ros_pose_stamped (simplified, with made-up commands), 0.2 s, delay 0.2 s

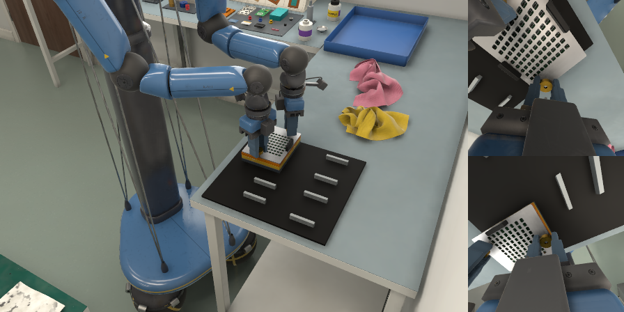R 395 100 62, 0 0 -100, 4 -100 0, 23. L 388 235 62, 0 0 -100, -83 56 0, 25. Base. Camera 1072 -511 822, -60 46 -65, 64 77 -5
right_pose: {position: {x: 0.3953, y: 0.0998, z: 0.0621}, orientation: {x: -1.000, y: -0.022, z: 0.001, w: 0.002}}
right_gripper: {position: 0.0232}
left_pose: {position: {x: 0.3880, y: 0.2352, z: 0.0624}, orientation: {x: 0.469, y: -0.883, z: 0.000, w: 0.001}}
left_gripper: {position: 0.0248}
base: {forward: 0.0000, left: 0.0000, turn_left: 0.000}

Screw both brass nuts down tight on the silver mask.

right_pose: {position: {x: 0.3954, y: 0.0998, z: 0.0629}, orientation: {x: -1.000, y: -0.017, z: 0.001, w: 0.001}}
right_gripper: {position: 0.0362}
left_pose: {position: {x: 0.3884, y: 0.2362, z: 0.0628}, orientation: {x: 0.467, y: -0.884, z: 0.000, w: 0.001}}
left_gripper: {position: 0.0398}
base: {forward: 0.0000, left: -0.0001, turn_left: 0.000}
